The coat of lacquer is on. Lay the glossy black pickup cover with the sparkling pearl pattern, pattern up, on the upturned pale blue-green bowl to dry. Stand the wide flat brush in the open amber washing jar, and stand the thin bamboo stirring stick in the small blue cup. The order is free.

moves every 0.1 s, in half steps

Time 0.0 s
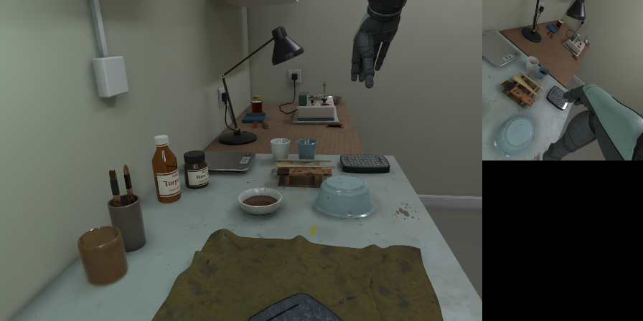C519 R564523434498600501511499599096t515488623i521606624m504606625r487607622l472604602e631447341

hold
Rm500498500
Ri498500500m500481499r500489501l500498501
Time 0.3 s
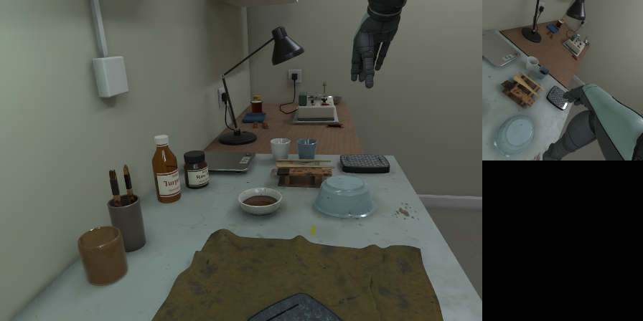C519 R563523434498600501511499599096t515488623i521606624m504605625r487606622l472604602e631447341

Ri496500500m500456485r500458494l502476507
Ri495500500m502444462r502436467l506446496
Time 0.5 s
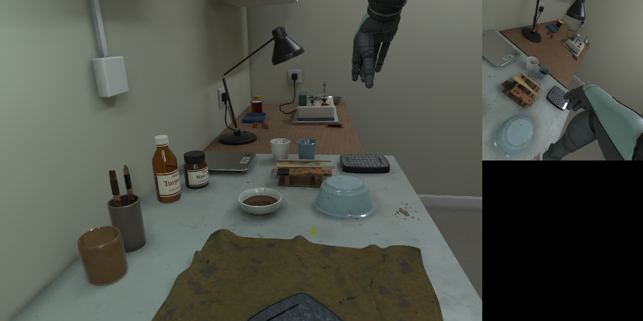C519 R563523434498600501511499599087t515488623i518605624m504574618r487579621l473590608e631447341

Rm502458456r503448447l507438468
Ri498500500m502481468r502475456l504461454
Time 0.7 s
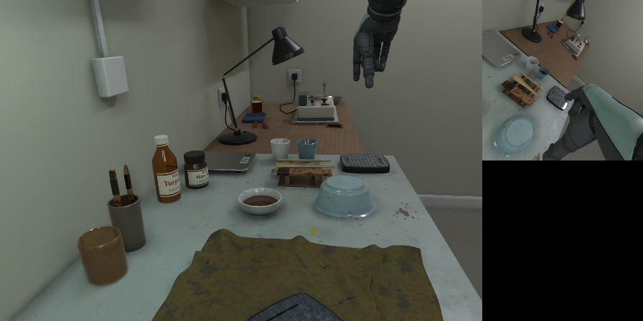C519 R563523434498600501511499599072t515488623i516604624m506545586r490540581l478542588e631447341

Rl502488462
Rm500499493
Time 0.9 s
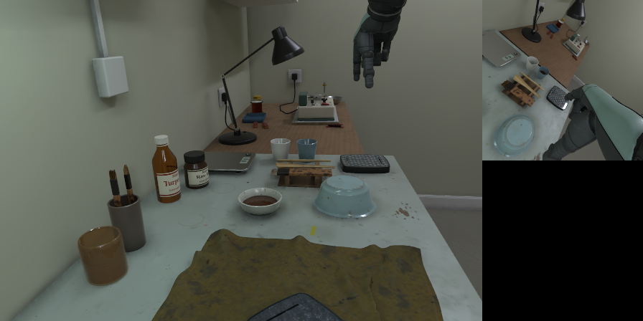C519 R563523434498600501511499599072t515488623i516605624m506543579r490539571l478539563e631447341

Rt500501500i499499500m500500495r500501495l501501494
R501512506501500504500t500511501i499489501
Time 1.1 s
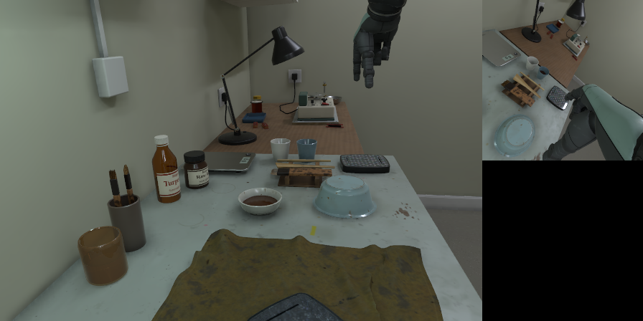C519 R563523434498600501511499599070t515489623i515604624m506544575r490540568l479539560e631447341

R500528518500502508500t500514501l500500499
R501556537503504517500t500515501i500485501
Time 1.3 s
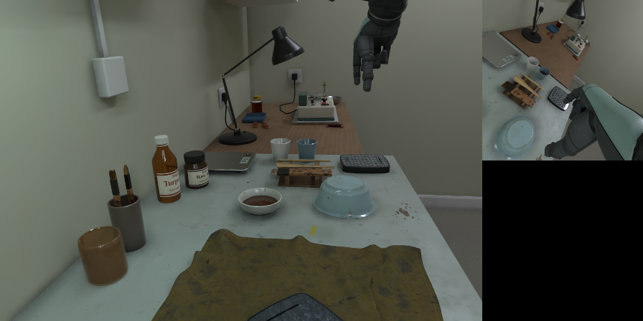C519 R563526436495600501512499599055t515499624i515595625m506544574r490540567l479539560e631447341

R499580555503504525500t500513500i500487500
R501602565506506532500t499513500i500487500
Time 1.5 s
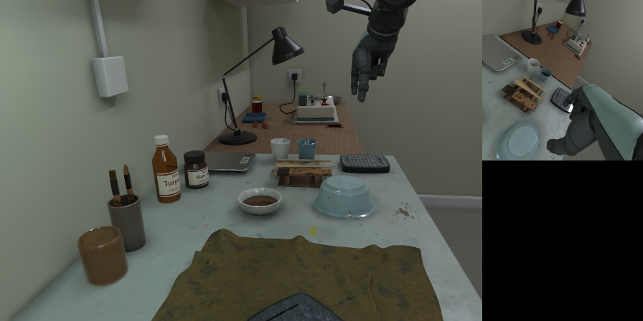C519 R563533441487599502513499599043t515507624i515586625m506544574r490540567l479539560e631447347

R500612571505506536500t500507500i500495500r500500499
R500616573507506538500t501517499i502485499m500500497r500500497l500500498
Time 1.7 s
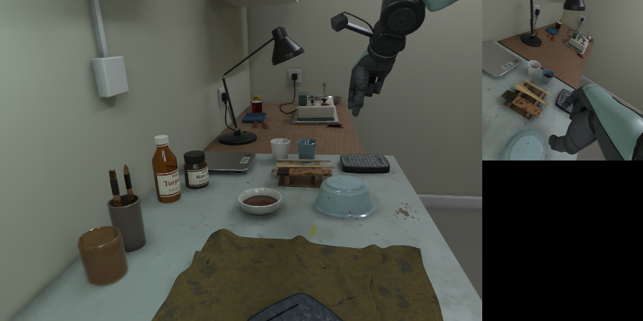C519 R563542447477597505515499599035t515512624i515582625m506544574r490540566l479539560e633447356

R498618573507506538500t501504500i501494500m501500500r500500499l501500500
R499610567505506536500t501515498i502483498m500500498r500501498l500500498
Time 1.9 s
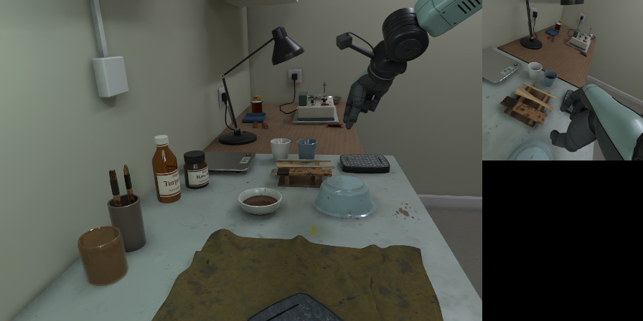C519 R562552454467594507517499599024t516519624i516574625m506544573r490540565l479539559e634448367

R497600556504504531500t499494500i499506500m500500502r500500501l500500501
R497590548503504527500r500500501l500500501e488532604
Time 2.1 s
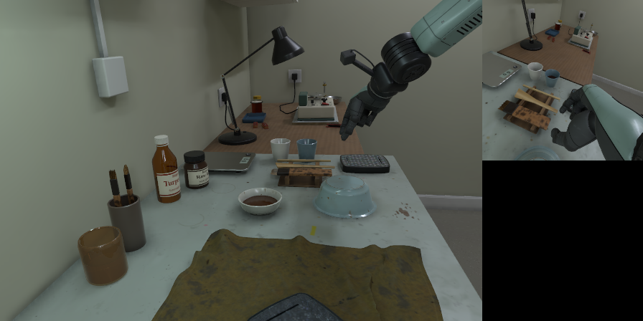C519 R562560459458591508518499598023t515520624i516573625m506544573r490540565l478539559e632450376

R490590541504504523500e505544619
R483594535504504521500e533566645
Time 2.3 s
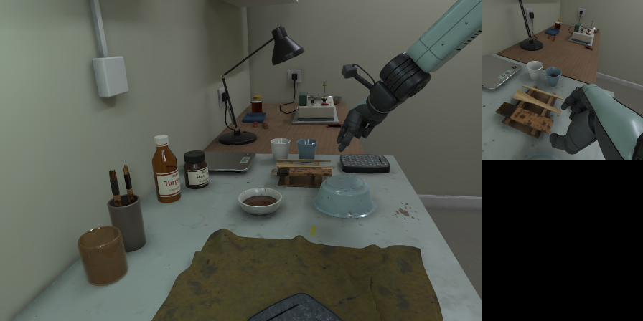C519 R561568462453588509519500598032t515514624i515579625m506544574r490540566l479539559e632453386

R477584524505504517500e549578644
R477566516504502513500e551578624
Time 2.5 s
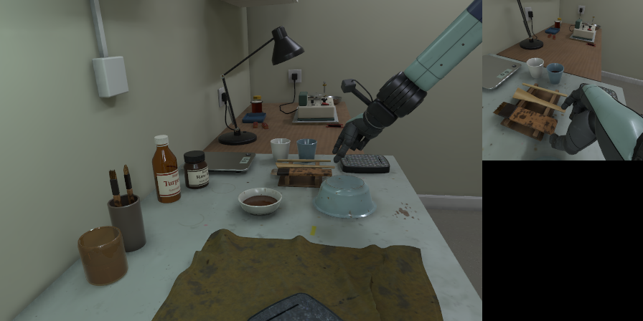C519 R559576464449585510520500598033t515514624i515579625m506544574r490540566l479539560e636460399

R482540509e537558581
R491522504501500504500e520532543
